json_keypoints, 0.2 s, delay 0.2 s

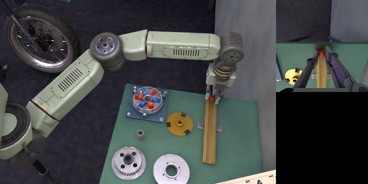R 860 126 893, 0 0 -100, 94 -35 0, 20. Base. Camera 509 -369 1694, 9 57 -82, 99 -17 -1
{"arm": {"points": [860.3, 125.5, 1013.1, 841.2, 132.8, 893.2, 878.8, 118.6, 893.1]}, "base": [0.0, 0.0, 0.000]}

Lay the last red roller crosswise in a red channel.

{"arm": {"points": [860.3, 125.2, 1019.1, 843.8, 131.4, 899.1, 876.2, 119.3, 899.0]}, "base": [-0.1, 0.1, 0.000]}
